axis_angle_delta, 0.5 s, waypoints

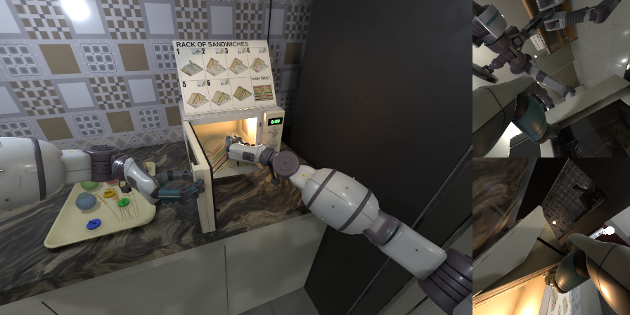R 908 -6 190, 97 25 8, -26 96 9, 0, tips 23 48 153, 25 69 154, 9 56 78. L 624 98 206, 34 -94 -9, 94 34 0, 32, tips 22 -32 153, 30 -84 154, 6 -85 154. Base. Head -1 32. Camera 227 -2 527, 85 -2 -53, -2 -100 0

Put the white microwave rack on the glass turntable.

right position: 8.6 2.8 0.2; rotation: 0.31 -0.54 -0.78 0.4; thumb: 0.7 3.4 -1.5; index: 0.6 -3.5 -1.9; middle: 0.0 0.0 0.0
left position: -0.4 -0.1 0.2; rotation: -0.19 -0.07 0.98 0.2; gripper: 1.7; thumb: 0.4 -3.9 -1.5; index: -0.1 2.2 -0.7; middle: 0.0 0.9 -0.3
head: -0.1 0.0
